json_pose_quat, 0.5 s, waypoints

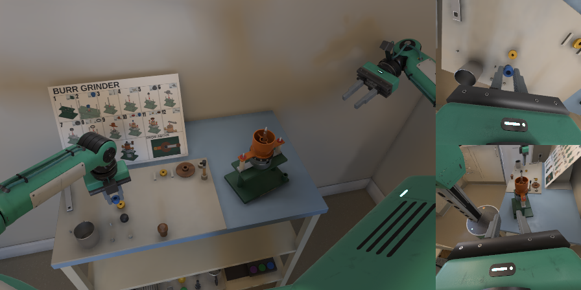R 665 -346 303, -31 82 -48, 93 36 1, 36. L 583 379 91, 1 0 -100, 31 -95 0, 23. Base. Camera 26 197 841, 69 -15 -71, -18 -98 3
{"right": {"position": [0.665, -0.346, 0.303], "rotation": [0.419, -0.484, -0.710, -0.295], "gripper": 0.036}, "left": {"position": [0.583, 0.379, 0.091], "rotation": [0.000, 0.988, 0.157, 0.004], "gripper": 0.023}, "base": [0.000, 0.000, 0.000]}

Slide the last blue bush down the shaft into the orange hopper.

{"left": {"position": [0.605, 0.199, 0.173], "rotation": [0.002, 0.988, 0.156, 0.003], "gripper": 0.000}}
